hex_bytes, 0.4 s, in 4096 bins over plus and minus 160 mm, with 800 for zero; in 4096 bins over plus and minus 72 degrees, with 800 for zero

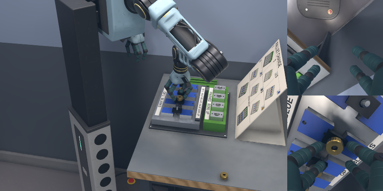R 125 873 1337, -4 99 13, -94 0 -34, 35, tips 19 -26 131, 19 26 131, -19 25 131, -19 -25 131. L -59 818 1607, 0 100 0, -59 0 81, 52, tips 19 34 131, 19 -34 131, -19 -34 131, -19 34 131. Base. Camera 922, -2 55 84, 100 3 0

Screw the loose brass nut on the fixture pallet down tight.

80182C7F77D2806699B008008008008008008008008008008008008007FC7FD80180080080089E800800800800800800800800800800800800800800800
